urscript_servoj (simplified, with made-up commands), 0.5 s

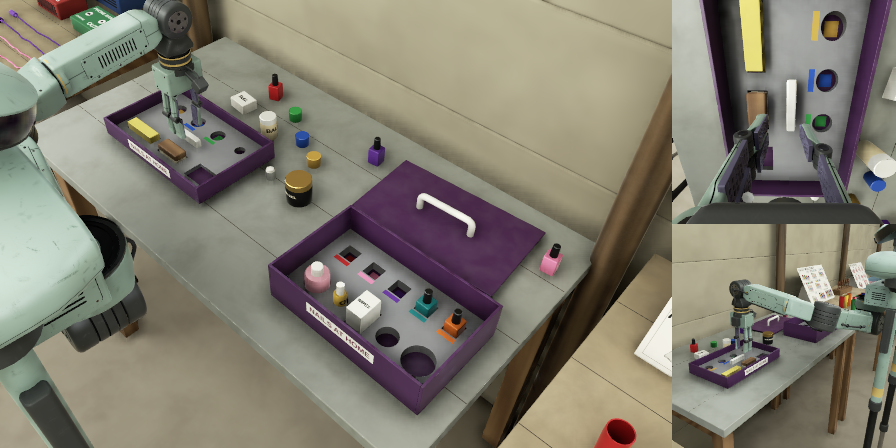R joints -89 104 84 85 77 98 88, 622 394 89, -1 1 -100, 100 7 -1, 40. Torso joints 572. Base. Camera 96 -632 914, 48 51 -71, 73 -68 1
servoj([-1.5477, 1.8129, 1.4588, 1.4922, 1.3451, 1.7071, 1.5313])
rq_move(169)
set_torso([0.572])
set_base([0.000, 0.000, 0.0000])

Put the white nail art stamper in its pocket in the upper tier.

servoj([-1.3942, 1.8393, 1.4490, 1.6154, 1.2960, 1.6854, 1.2514])
set_base([0.000, 0.000, 0.0001])
